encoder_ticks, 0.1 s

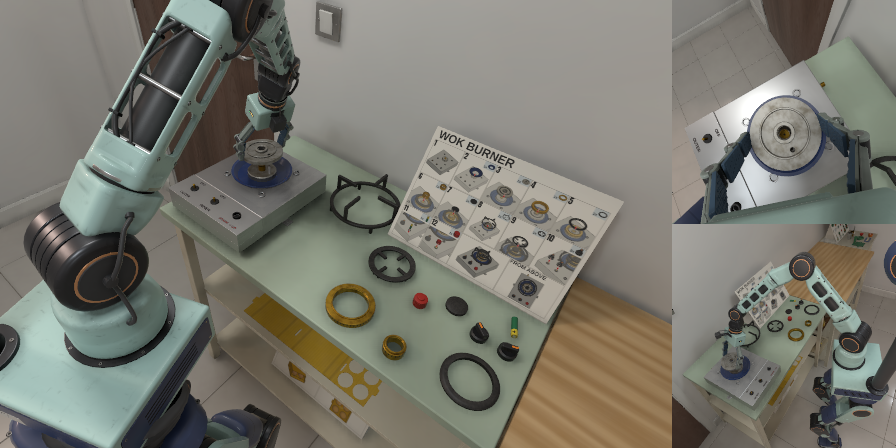R joints 25 40 30 97 1 34 -58, 613 62 150, 24 31 -92, 82 -58 2, 109. Torso joints 375. Base. Camera -206 -373 739, 71 18 -68, 32 -95 7
2331,2498,2392,3155,2054,2430,1384,109,375,0,0,2048

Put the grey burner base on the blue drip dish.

2345,2512,2405,3158,2052,2430,1354,100,375,0,0,2048
